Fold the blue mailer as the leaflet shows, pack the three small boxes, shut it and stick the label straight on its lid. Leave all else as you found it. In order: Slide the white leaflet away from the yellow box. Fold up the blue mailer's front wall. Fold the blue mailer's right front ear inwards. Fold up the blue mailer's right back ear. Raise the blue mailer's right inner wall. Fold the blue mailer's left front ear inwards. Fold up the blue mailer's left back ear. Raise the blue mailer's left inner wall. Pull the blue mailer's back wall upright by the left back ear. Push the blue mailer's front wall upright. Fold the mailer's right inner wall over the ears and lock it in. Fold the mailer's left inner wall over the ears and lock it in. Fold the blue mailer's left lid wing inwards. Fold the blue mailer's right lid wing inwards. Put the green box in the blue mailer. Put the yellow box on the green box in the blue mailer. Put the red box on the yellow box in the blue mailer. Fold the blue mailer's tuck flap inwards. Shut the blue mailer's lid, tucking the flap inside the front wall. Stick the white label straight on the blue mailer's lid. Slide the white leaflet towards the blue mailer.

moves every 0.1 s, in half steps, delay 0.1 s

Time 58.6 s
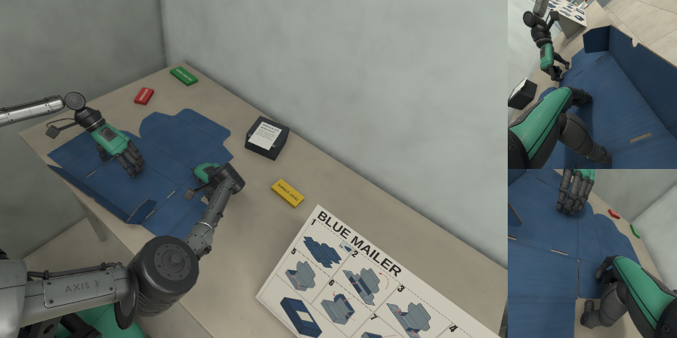C550 R484693386497600507444492583027t515517606i516576607m506544574r490540566l479539560e480617290 L420688398505600499411504545096t515513622i521394624m504394625r487393622l472396602e330636365

R494502509500500502500
hold
R498504508t501501500
Lm496500501
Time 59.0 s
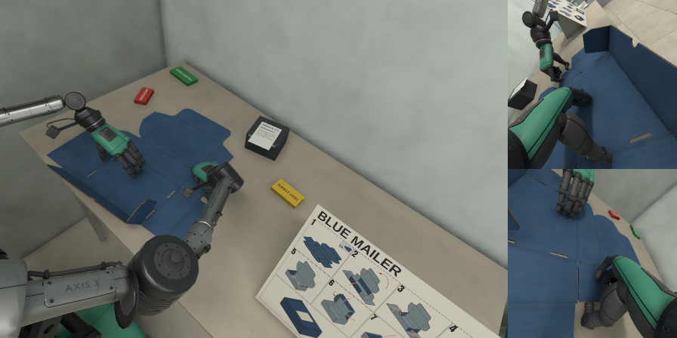C550 R483693386496600507444492583029t515516607i516576607m506544574r490540567l479539560e480617290 L420688398505600499411504545096t515513622i521394624m504394625r487393622l472396602e330636365

Rt502502499
hold
Lt499494501
R497502507 Lm497500502
R497498507t502502499
R495488507
R495480507
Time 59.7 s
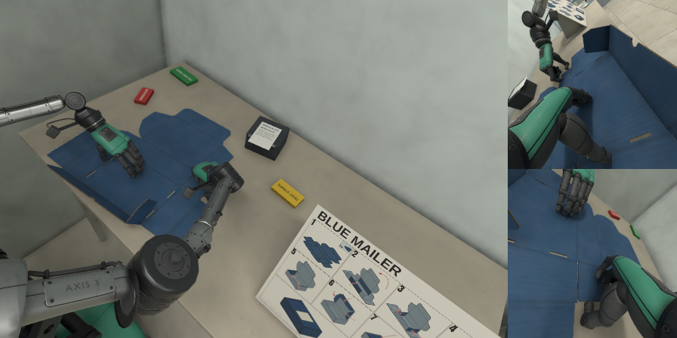C550 R484693386496600507444492583028t515516607i516576607m506544574r490540567l479539560e480617290 L420688398504600500411504545096t515513622i521394624m504393625r487393622l472396602e330636365

R492474509
R489474512t503503498
R487472514
R485472515e513484498
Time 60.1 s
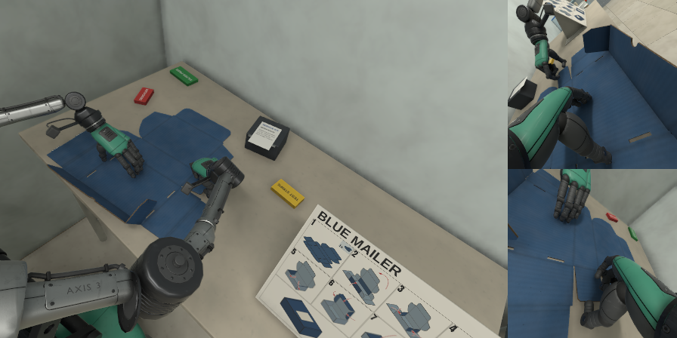C550 R483688386496600507444492583028t515517607i516576607m506544574r490540567l479539560e482615289 L420688398504600500411504545096t515513622i521394624m504393625r487393622l472396602e330636365

R480472517502500502500 Lt498494501m496500502
R478474518505500505500
R473472521509500508500 Lt498494501
R469474523516500513500
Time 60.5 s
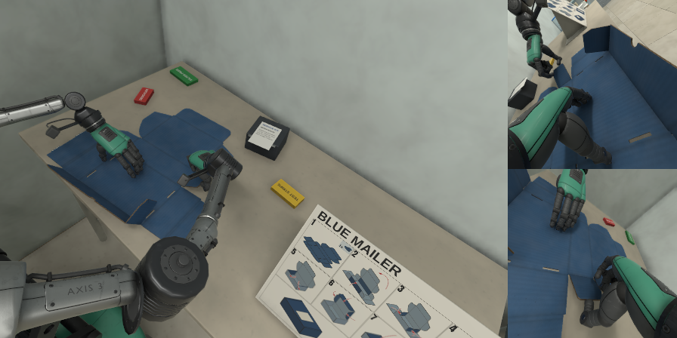C550 R480681388495600508444491582026t517518606i516576607m506544574r490540566l479539560e484613288 L420688398505600500411504545096t515513622i521394624m504394625r487393622l472396602e330636365

R467478524523500517500t501500500
R467486524529500520500
R463492523530500522500t500498500
R461500525528500522500t500498501
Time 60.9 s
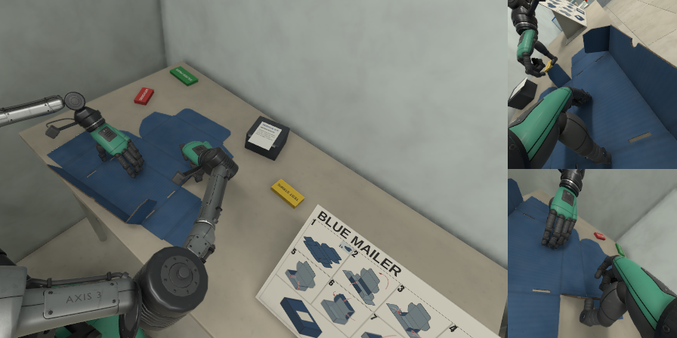C550 R474674392486596522446474580025t517520605i516576607m506544574r490540567l479539560e484615284 L420688398505600500411504545096t515513622i521394624m504393626r487393622l472396602e330636365

R458510528523502517500t500497501 Lm497501501
R457522532516502511500t500496501
R455534534 Lt499495501
R454532536500500500500t500498500e475510532
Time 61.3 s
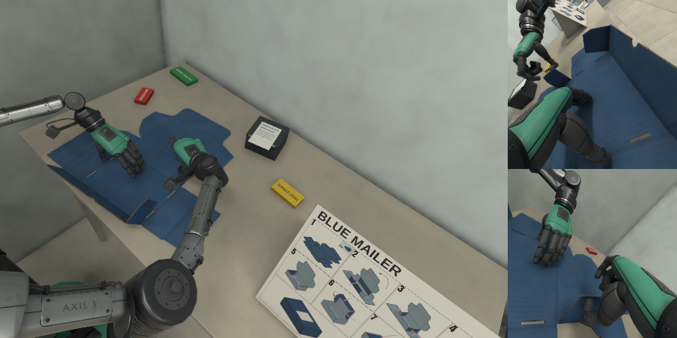C550 R465674397475590537450455574027t517518606i516576607m506544574r490540567l479539560e479623284 L420688398504600500411504545096t515513622i521394624m504393625r487393622l472396602e330636365

R459540533493500497500e479502537
R464548530489500494500t499499500e478498541
R471556525485500491500
R482548519487500491500
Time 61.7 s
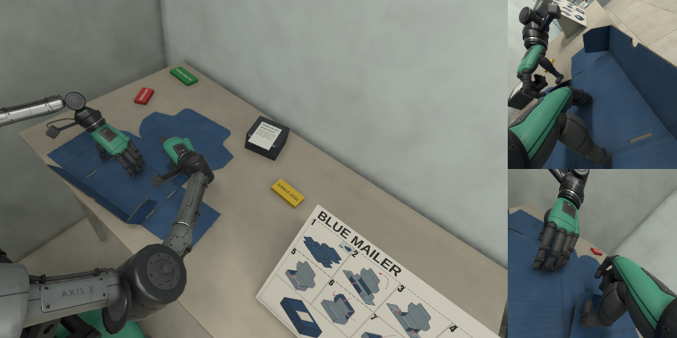C550 R456681403477591535449458575028t517516607i516576607m506544574r490540567l479539560e474624291 L420688398504600500411504545096t515513622i521394624m504394625r487393622l472396602e330636365

R494528511493500495500
hold
hold
Rt500500499
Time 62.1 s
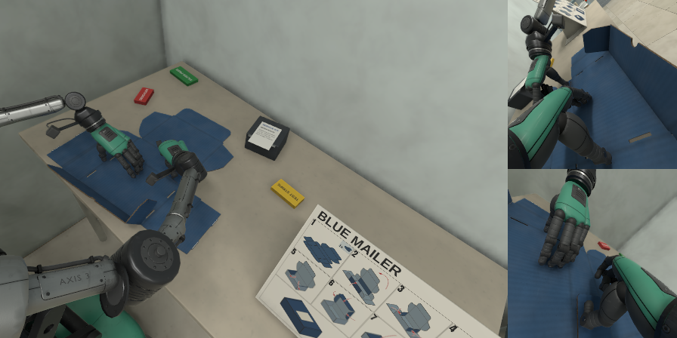C550 R454687404481594529447465577029t516516607i516576607m506544574r490540567l479539560e471624295 L420688398504600500411504545096t515513622i521394624m504394625r487393622l472396602e330636365

R503496505502500502500t500501499
R504472503507500505500 L498536500
R508450500511500508500 L498538500
R517442495511500508500 L498540500
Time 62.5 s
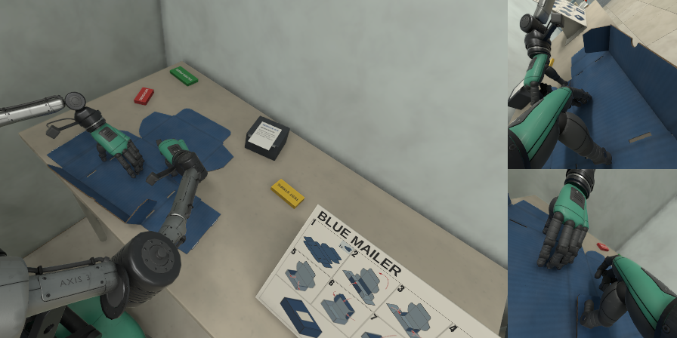C550 R453685405479593531448463577027t516518606i516576607m506544574r490540567l479539560e472624294 L420688398504600500411504545096t515513622i521394624m504394625r487393622l472396602e330636365

R522444490509500508500 L498542500
R531448486505500505500
R537456479502496502500
R543470470494492497500e534472474 Lm496500502
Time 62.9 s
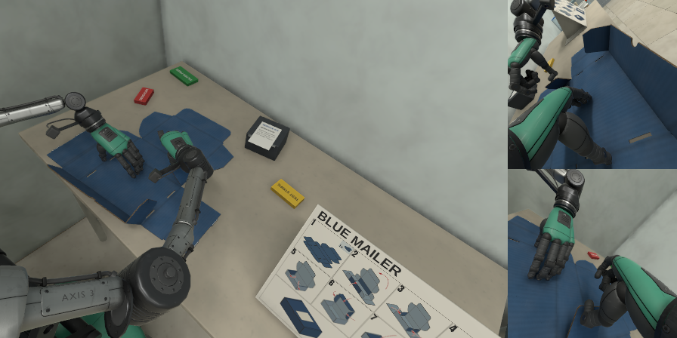C550 R458671401476589538450455574027t516518606i516576607m506544574r490540567l479539560e479621286 L420688398504600500411504545096t515514622i521394624m504394625r487393622l472396602e330636365

R544484462489488492500
R548494454484484489500
R549504448480480486500
R550508444479478484500
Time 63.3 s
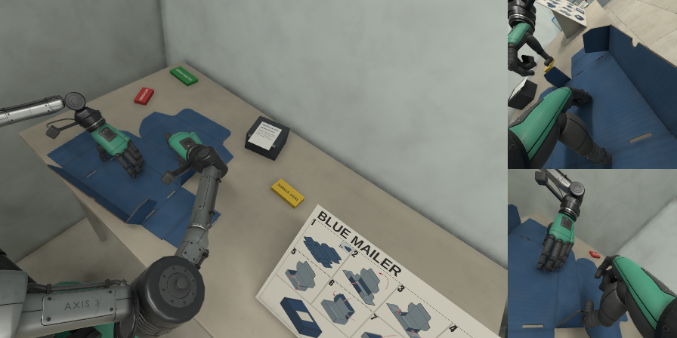C550 R465668393478593531442462572027t516518606i516576607m506544574r490540567l479539560e484617282 L420688398505600500411504545096t515514622i521394624m504394625r487393622l472396602e330636365

R550512442479478484500
R546518440480480486500
R547524438484482489500e517480477
R548532434488484489500
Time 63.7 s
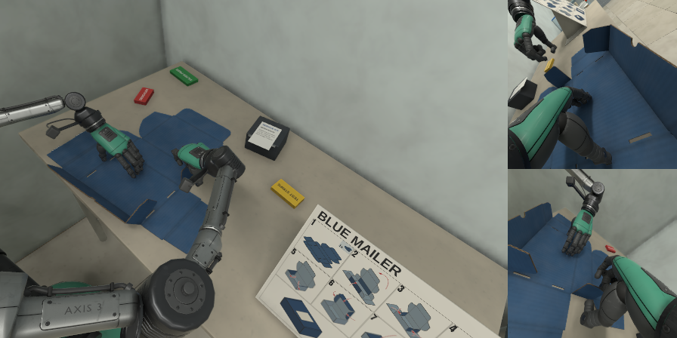C550 R475669380485598515429479567027t516518606i516576607m506544574r490540567l479539560e487612279 L420688398505600500411504545096t515514622i521394624m504394625r487393622l472396602e330636365

R546536432491486492500
R544538431493488493500
R544542433493488495500
R540546441493490495500
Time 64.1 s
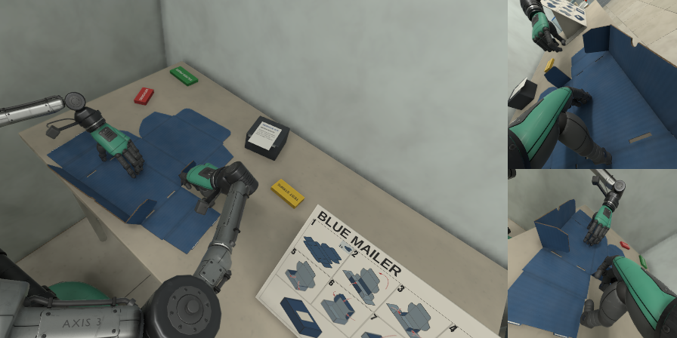C550 R483676365491599508421488560027t516518606i516576607m506544574r490540567l479539560e490610272 L420688398505600500411504545096t515514622i521394624m504394625r487393622l472396602e330636365

R532554451494492497500
R519562473496494497500
R510562492
R501550504
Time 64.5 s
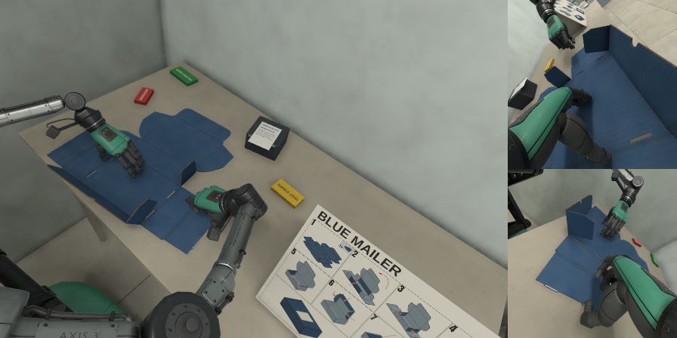C550 R490685354494600505418492556027t516518606i516576607m506544574r490540567l479539560e490612268 L420688398505600500411504545096t515514622i521394624m504394625r487393622l472396602e330636365

R501534506 Lt498494501
R500524508
R501518506
R503512505
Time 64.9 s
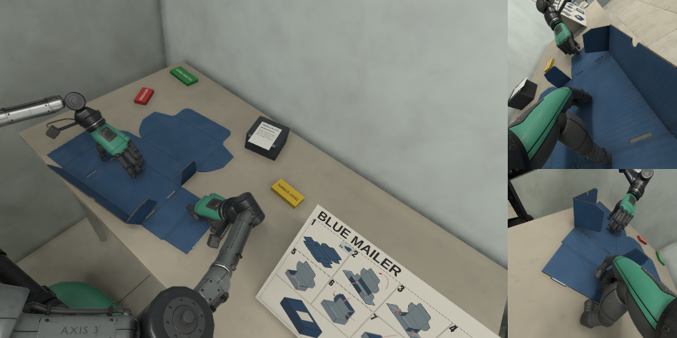C550 R489693354494600505417492556027t516518606i516576607m506544574r490540567l479539560e488615271 L420688398505600500411504545096t515514622i521394624m504394625r487393622l472396602e330636365

R503508505
Rt500499500e501494504
hold
hold
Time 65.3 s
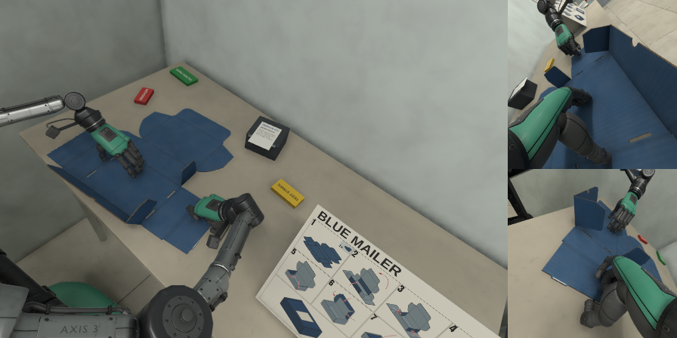C550 R489693354494600505417492556027t516518606i516576607m506544574r490540567l479539560e487614271 L420688398505600500411504545096t515513622i521394624m504393625r487393622l472396602e330636365

R503506505 Lm495500502
hold
R498506508
R491504513
R487504516t501499500
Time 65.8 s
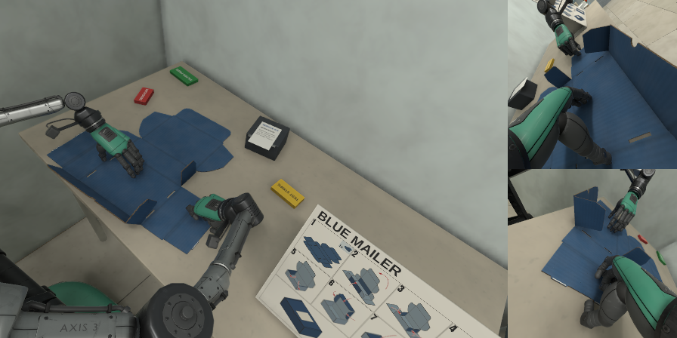C550 R489693355494600505417493556027t516517606i516576607m506544574r490540567l479539560e488614271 L420688398505600500411504545096t515514622i521394624m504394625r487393622l472396602e330636365

R487504514
R494504511
hold
Lm496499502
Rt500502500
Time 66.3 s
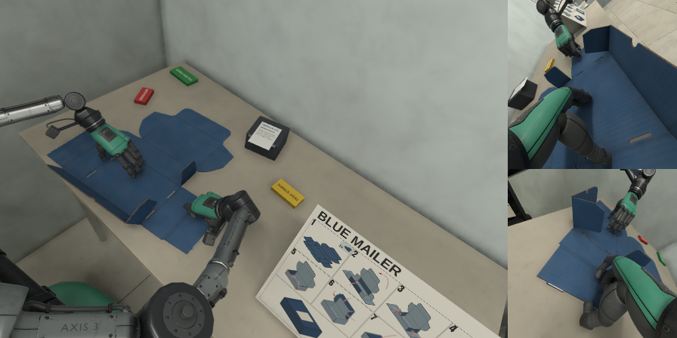C550 R487693356494600505417493556029t516516607i516576607m506544574r490540567l479539560e487615272 L420688398505600500411505545096t515514622i521394624m504394626r487393622l472396602e330636365

hold
L500542500m496499501
R496504509t500503499
R494504509
R492498511 L500542498
R492492511t500504498
R491482513
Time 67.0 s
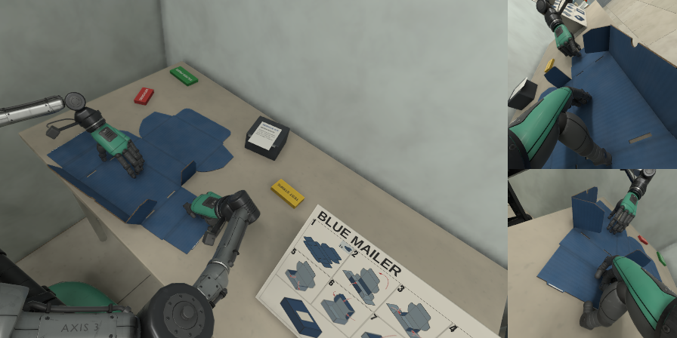C550 R487693356495600504417493556030t516515608i516576607m506544574r490540567l479539560e487615271 L420688398505600500411505545096t515514622i521394624m504394625r487393622l472396602e330636365

R489476512 Lm496498501
R487472514t500505497 Lm496497501
R485472515
R482472517t500506497
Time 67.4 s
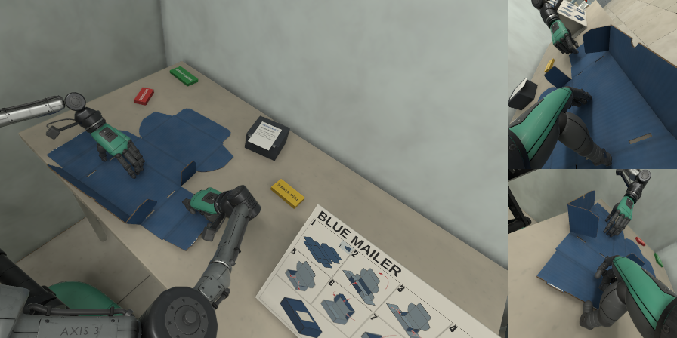C550 R486688356495600505418493556029t517516608i516576607m506544574r490540567l479539560e489613270 L420688398505600500411504545096t515515622i521394624m504395625r487393622l472396602e330636365

R480474519 Lm496497502
R482482517t499506496
Lm496496502
R489504512
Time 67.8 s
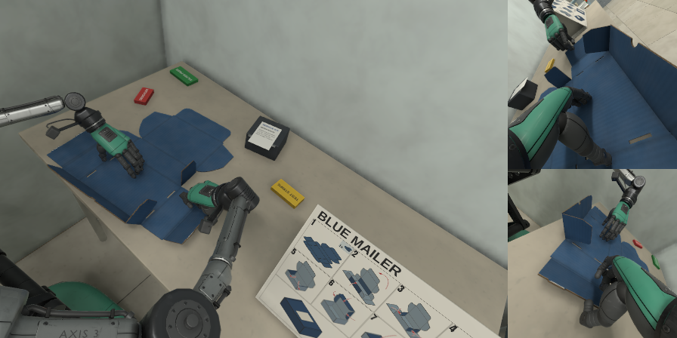C550 R485682357495600505418493556026t517519606i516576607m506544574r490540567l479539560e490611269 L420688398505600500411505545096t515514622i521394624m504395625r487393622l472396602e330636365

Rt499503498 Lm496496501
hold
Rt499502499
R487504514501498506500t499501499
R480490521506498511500t498501499 Lm496495500
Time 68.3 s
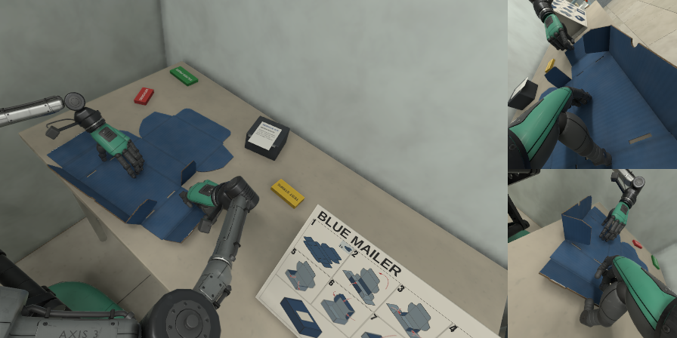C550 R484682357494600505418492556026t517519606i516576607m506544574r490540567l479539560e490611269 L420688398505600500411505545096t515514622i521394624m504395626r487393622l472396602e330636365

R471480525511500518500t498501499 Lt499493501
R466478528516500523500
R466484528517498528500 Lm496495501
R466490530518498532500
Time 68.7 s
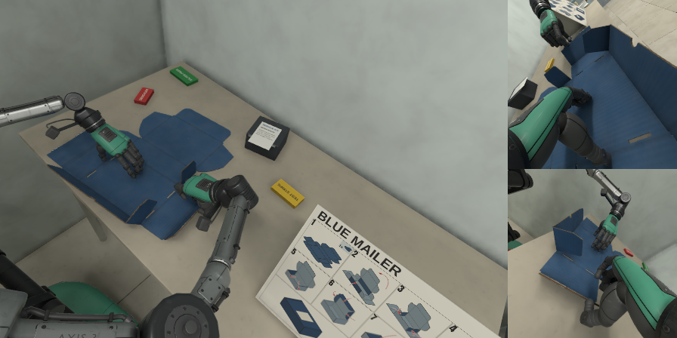C550 R479676360483598513419479555025t516519606i516576607m506544574r490540567l479539560e490611268 L420688398505600500411504545096t514514622i521394624m504393625r487393622l472396602e330636365

R466498530520500532500t499499500e486526509
R463504532519500530500 L500542500
R459516533512500523500t499497501
R454526536t499495501
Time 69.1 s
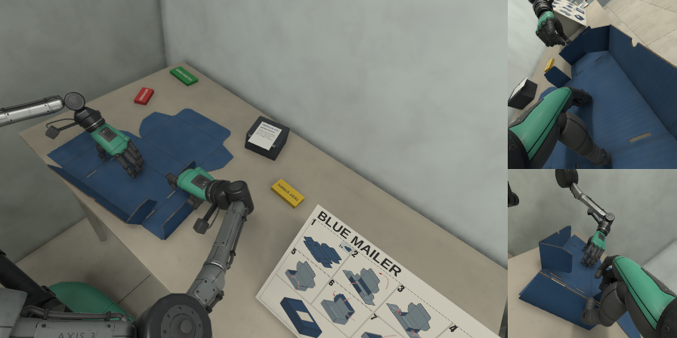C550 R471673366465590525425457550023t515522605i516576607m506544574r490540567l479539560e487615269 L420688398505600500411504545096t515513622i521394624m504393625r487393622l472396602e330636365

R454536536t500494501
R456538536498500498500
R466536528497500495500t501498500
R484522517t501498500
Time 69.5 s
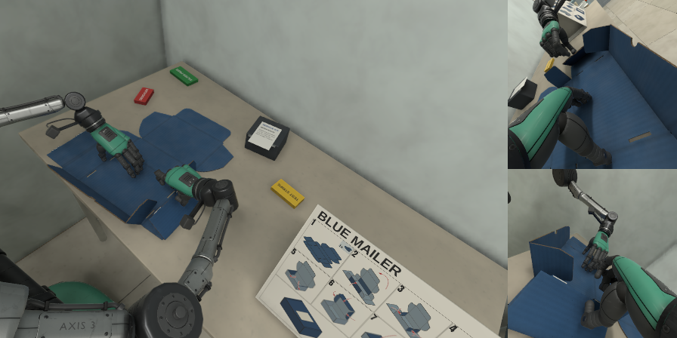C550 R461680372464590525425456550028t515517607i516576607m506544574r490540567l479539560e483621275 L420688398505600500411504545096t515513622i521394624m504393625r487393622l472396602e330636365

Lm496497501
Rt501499500
hold
Rt501500499
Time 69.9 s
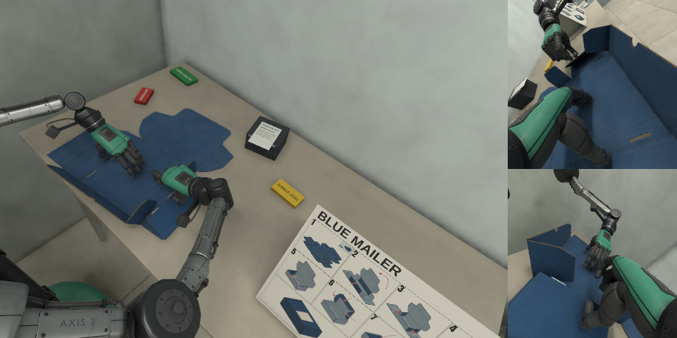C550 R460680372464590524425457550029t516516607i516576607m506544574r490540567l479539560e482621275 L420688398505600500411504545096t515513622i521394624m504393625r487393622l472396602e330636365

hold
R503506505t501501499
R503506507 Lm495497501
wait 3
Lm495498501
R505504505
R515488499500500502500t499499500
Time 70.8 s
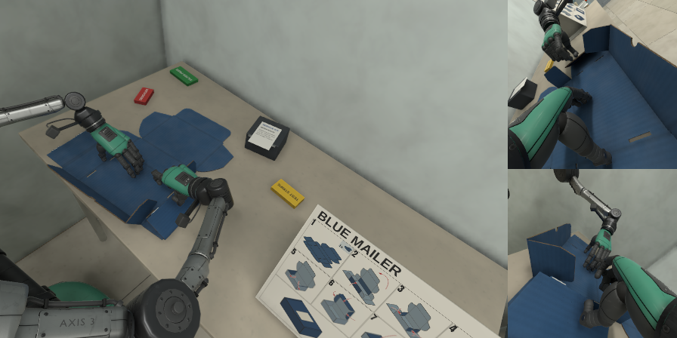C550 R460681372464590524425457550027t517517606i516576607m506544574r490540567l479539560e482621275 L420688398505600500411504545096t515513622i521394624m504393625r487393622l472396602e330636365

R526466491501500504500
R533450486503500505500e523476474
R533446488503500505500e523474474
R531448490504500503500e521474476
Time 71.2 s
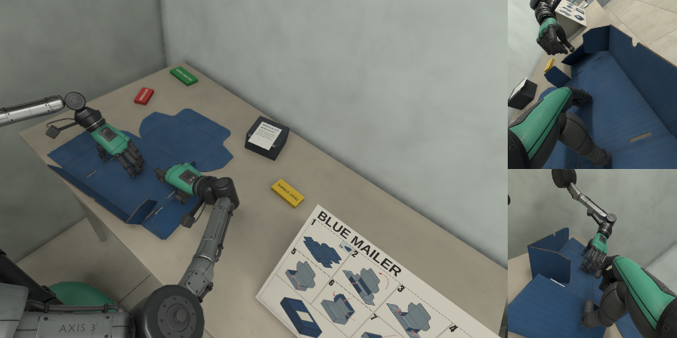C550 R464673370463589526426455550028t516517607i516576607m506544574r490540567l479539560e486617271 L420688398505600500411504545096t515513622i521394624m504393625r487393622l472396602e330636365

R527452487502498498500
R529462479506498491500t500501500
R530476471511498484500
R533488466514496478500
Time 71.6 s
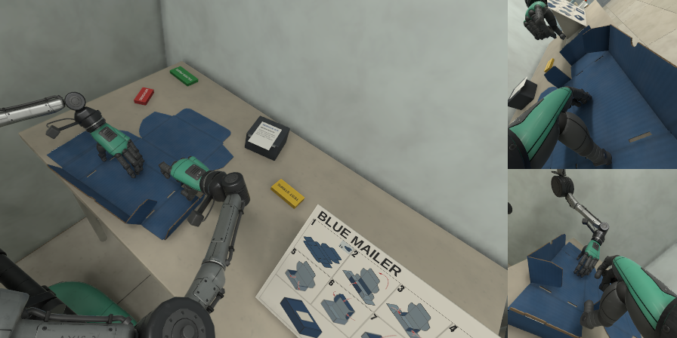C550 R469663365466589529424456547028t516517607i516576607m506544574r490540567l479539560e489612263 L420688398504600500411504545096t515513622i521394624m504393625r487393622l472396602e330636365

R533492466515496476500
R525496476509496483500
hold
R505504505500500500500 Lm495498501
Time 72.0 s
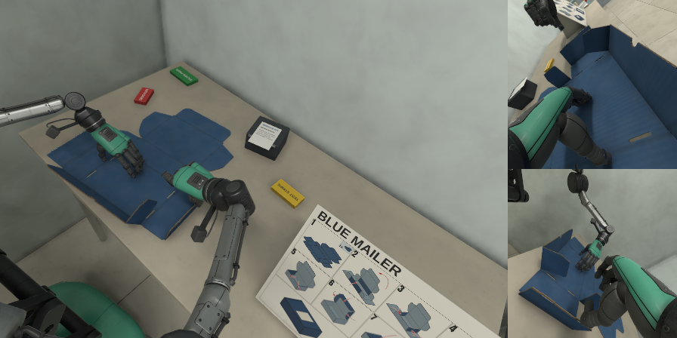C550 R475661359478590537417462542027t516518607i516576607m506544574r490540567l479539560e491609256 L420688398505600500411504545096t515513622i521394624m504393625r487393622l472396602e330636365

hold
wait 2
Rt501499501i500502503m500500501
Rt502494509i500508511m499501513r500500503l500499501
Rt502485516i502519516m498514535r499503528l501497516 Lm495499502
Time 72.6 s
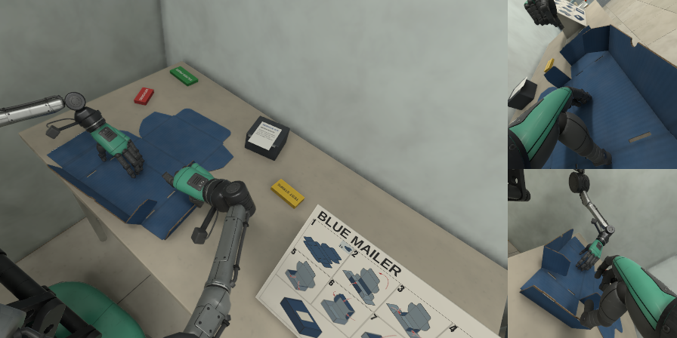C550 R475661359478590537418462542029t516517608i516578610m506543575r490540567l479539560e491609256 L420688398504600500411504545096t515514622i521394624m504393625r487393622l472396602e330636365

Rt500477514i503524512m498545546r497530551l499511539
Rt498478507i505518505m499553534r497558548l493545544
Rt500486501m500541513r499555524l492565523
Rt498494499i502502499m500523501r500536503l495546503
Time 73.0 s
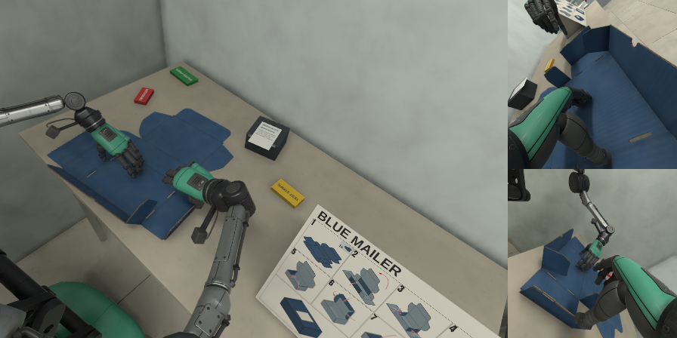C550 R475661359478590537418462542084t517494624i519604625m504583624r487569619l477553602e491609256 L420688398505600500411504545096t515514622i521394624m504393625r487393622l472396602e330636365

Rr500516498l499523493
Rm500506500l500508496
Rr500503499 Lm496499501
Ri500504499l500502499
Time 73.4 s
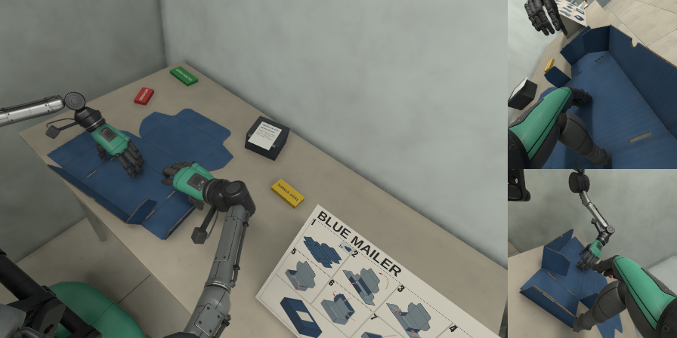C550 R475661359478590537418462542096t515488623i521602625m504606625r487606622l472603603e491609256 L420688398505600500411504545096t515514622i521394624m504393625r487393622l472396602e330636365

hold
hold
R505532505505498507500 L500538500t498494501
R503560505508496514500 L500534498
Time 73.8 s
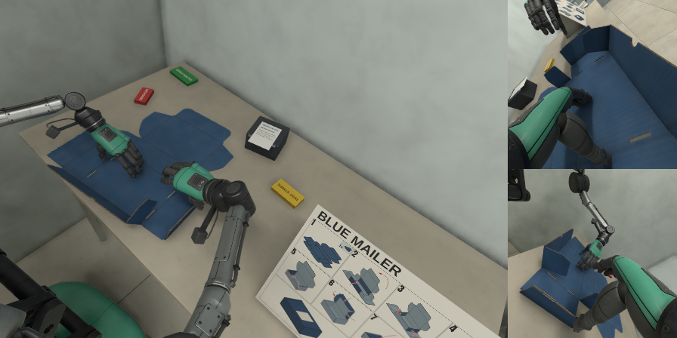C550 R475661359478590537418462542096t515488623i521606624m504607625r487607622l472605602e491609256 L420688398504600500411504545096t515514622i521394624m504393625r487393622l472396602e330636365

R502576502509496518500 L500530498
R501566504509496516500 L500528498
R497558506509496516500 L500526500
R492546509509496516500e478530528
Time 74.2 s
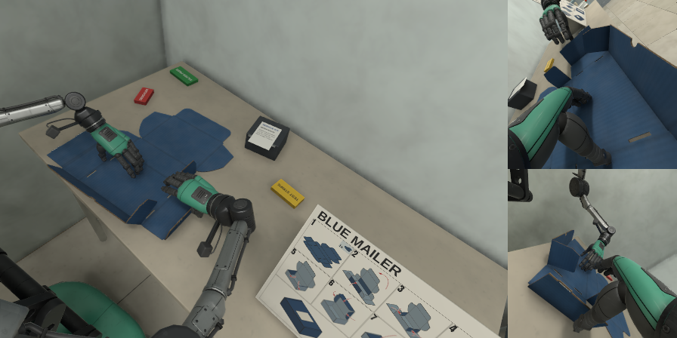C550 R474673359467585542421451537096t515488623i521606624m504607625r487607622l472605602e487617259 L420688398504600500411504545096t515513622i521394624m504393625r487393622l472396602e330636365

R488536510509498514500e482524529
R488528512508498512500e483520525
R486522511506498509500
R483514513503498507500 Lt499495501m497501502
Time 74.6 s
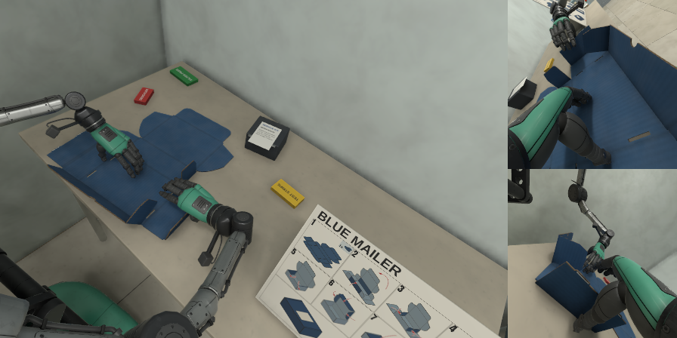C550 R471680361458578546425441532096t515488623i521606624m504607625r487607622l472605602e483623265 L420688398504600499411504545096t515513622i521394624m503392625r487393622l472396602e330636365

R483508515501498504500
R485506513501498504500
R492496509506498511500t502499500
R497486506510496520500t503501501 Lm497501501
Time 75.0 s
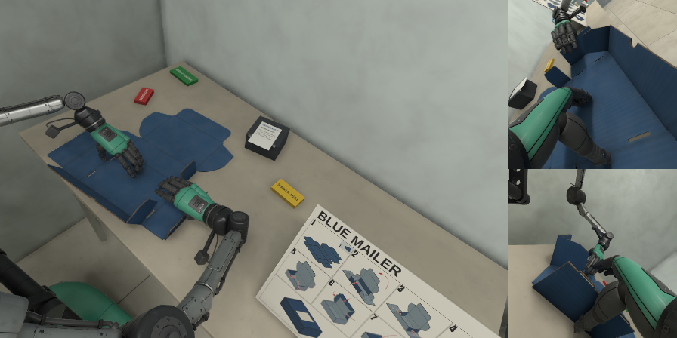C550 R468680363455576547427439530096t513487622i521606624m504607625r487607622l472605602e481624267 L420688398505600499411504545096t515513622i521394624m503393626r487393622l472396602e330636365

R500474502515494525500
R502468500517492528500t503506502e479520522
R502466502517492528500t502508503e475524526 Lm498501501
R497468504515492529500t502509504e474524530 Lt500495501
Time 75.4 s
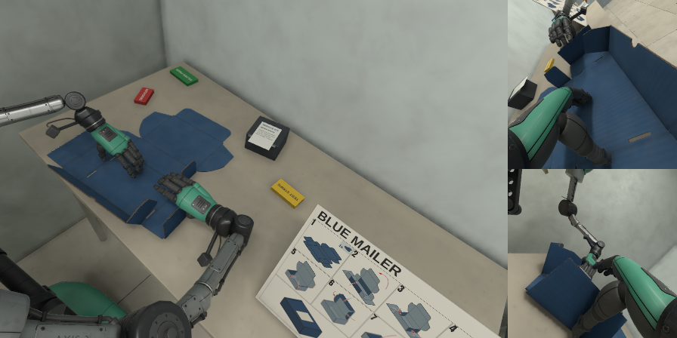C550 R468674363442562553437425519096t515482620i521606624m504607625r487607622l472605602e477628271 L420688398504600499411504545096t515513622i521394624m503393626r487393622l472396602e330636365

R490468508513494525500t502511504e475520526
R483472513510494520500t502512504e476518520 Lm498502501
R476474518508496514500t502515505e482514511
R471480521t502516506e487510504
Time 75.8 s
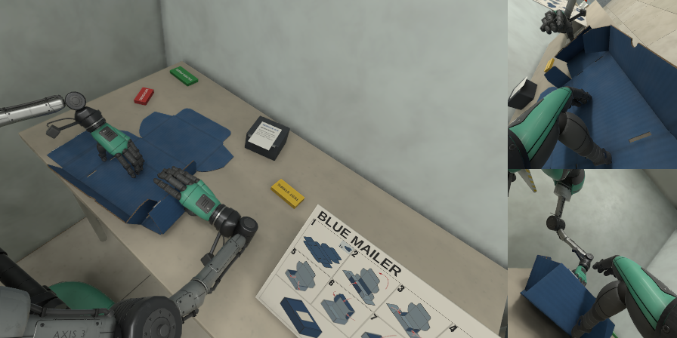C550 R467668363433550555447416512096t515480620i521606624m504607625r487607622l472605602e474631274 L420688398504600499411504545096t515513622i521394624m504393625r487393622l472396602e330636365

R474488519503498507500t503518506
Rt502520507
Rt502522507 Lm498500501
Rt503521506 Lm498499501
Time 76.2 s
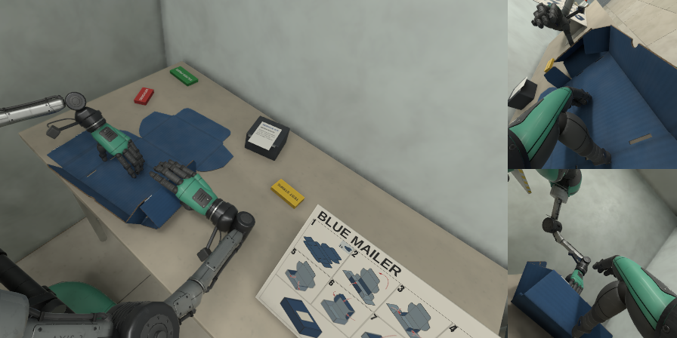C550 R465664364433549556448415511096t515482621i521606624m504607625r487607622l472605602e474631272 L420688398504600500411504545096t514512622i521394624m503395625r487393622l472396602e330636365

Rt503519505
R486510511501498506500t504516504
R492506509495500495500 Lm499499501
R502496502487502483500t507500500 Lt501496501m499498501
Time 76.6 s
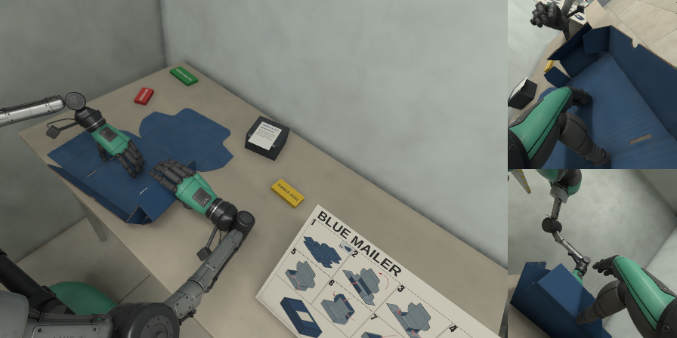C550 R464664365433549556448416511087t512504626i521606624m504607625r487607622l472605602e474631271 L420688398504600500411504545096t514512622i521394624m503395625r487393622l472396602e330636365

R511486496481506474500t507493499 Lt501496501
R516480493479508471500t505492499
R517476495479508470500t501491498
R515474499480508468500t498491498e538456463
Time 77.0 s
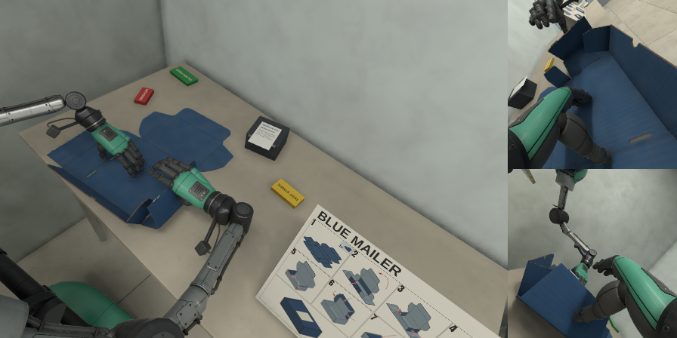C550 R466661364446568551434429524095t519496626i521606624m504607625r487607622l472605602e480626262 L420688398504600500411504545096t515511622i521394624m504394625r487393622l472396602e330636365

R505472507480508468500t496493498
R496468511478508467500 L498524498
R484468521477508469500 L494508499
R474472528476506469500 L491484502
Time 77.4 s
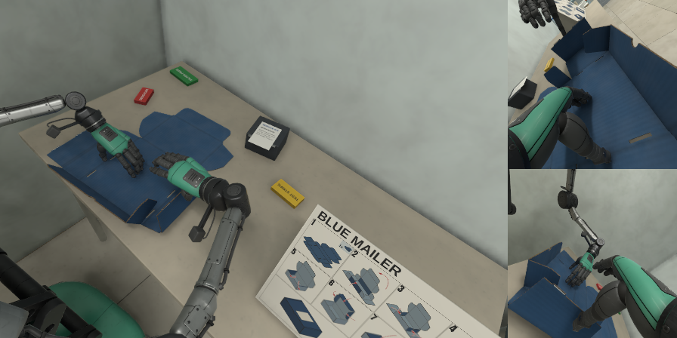C550 R467657364464583543422448535096t516488623i521606624m504607625r487607622l472605602e485619258 L420688398504600500411504545096t515511622i521394624m504394625r487393622l472396602e330636365

R466486536473506472500 L489464504499498504500
R461498541470506476500 L485446505500494500500t501502501m501501500
R455512544469504480500 L477448502498488498500t500503500
R452520546469504482500 L469452500499484496500t500503500
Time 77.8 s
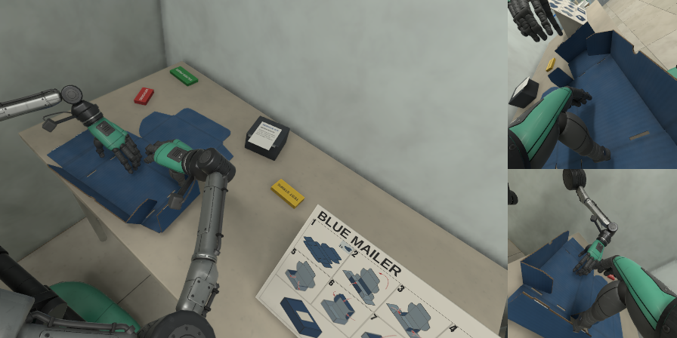C550 R462654370483595527416472546096t515488623i521606624m504607625r487607622l472605602e489614265 L418682399503600499410503543096t515509623i521394624m502393626r487393622l472396602e327636366

R454528546470504484500 L462458499497478495500
R459536543474504487500 L456460497497474495500
R463550534480502490500e478504563 L454466495497470493500m501500499
R466560526487502493500e476508548 L456468494499468494500
